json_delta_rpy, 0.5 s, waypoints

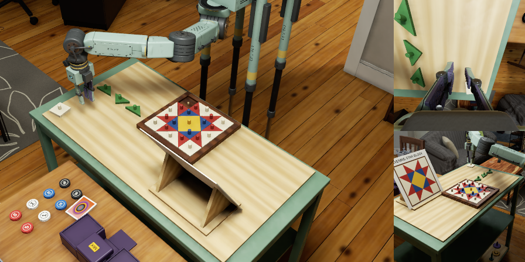R 814 -112 924, -1 0 -100, 100 6 -1, 24. Base. Camera 1529 1081 2038, -54 -48 -69, -68 73 3

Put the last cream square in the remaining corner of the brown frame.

{"arm": {"position": {"x": 58.5, "y": -100.5, "z": -15.2}, "rotation": {"roll": -0.1, "pitch": -0.6, "yaw": 0.0}}, "base": {"forward": 0.0, "left": 0.1, "turn_left": 0.0}}
